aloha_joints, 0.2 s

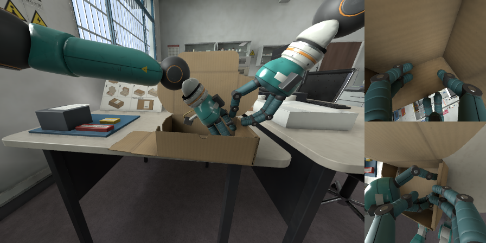R joints 114 78 -91 119 -88 40 -28, 514 -107 96, 25 49 -84, 12 -87 -47, 24, tips 0 -22 145, 12 22 147, -12 15 145. L joints 98 46 -77 101 -106 36 63, 522 -97 38, 19 -69 -70, 91 -14 39, 49, tips 0 33 145, 12 -33 148, -12 -33 147. Torso joints 369. Base. Head 7 18. Camera 184 12 185, 94 11 -31, 12 -99 0
[1.712, 0.799, -1.352, 1.764, -1.853, 0.621, 1.095, 0.39, 0.000, 0.033, 0.145, 0.012, -0.033, 0.148, -0.012, -0.033, 0.147, 1.993, 1.359, -1.595, 2.069, -1.534, 0.705, -0.481, 0.19, 0.000, -0.022, 0.145, 0.012, 0.022, 0.147, -0.012, 0.015, 0.145, 0.369, 0.000, 0.000, 0.000, 0.119, 0.320]

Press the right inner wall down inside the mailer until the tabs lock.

[1.710, 0.808, -1.352, 1.765, -1.844, 0.620, 1.082, 0.39, 0.000, 0.032, 0.145, 0.012, -0.033, 0.147, -0.012, -0.031, 0.147, 1.981, 1.354, -1.600, 2.057, -1.531, 0.700, -0.489, 0.36, 0.000, -0.026, 0.146, 0.012, 0.033, 0.149, -0.012, 0.050, 0.150, 0.369, 0.000, 0.000, -0.001, 0.118, 0.318]
